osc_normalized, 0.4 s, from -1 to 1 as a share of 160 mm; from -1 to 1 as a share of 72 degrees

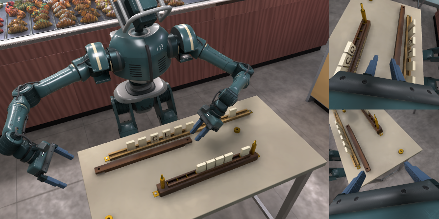R 473 -441 1036, 22 61 -76, 94 -34 0, 110. L 459 80 979, 1 -65 -76, -100 0 0, 34. Base. Camera 1137 -306 1834, -69 26 -67, 37 93 -3

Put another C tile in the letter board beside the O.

[0.000, 0.000, 0.000, 0.000, 0.000, 0.000, -1.00, -0.546, 0.155, -0.057, 0.000, 0.000, 0.000, 0.38, 0.000, 0.000, 0.000]
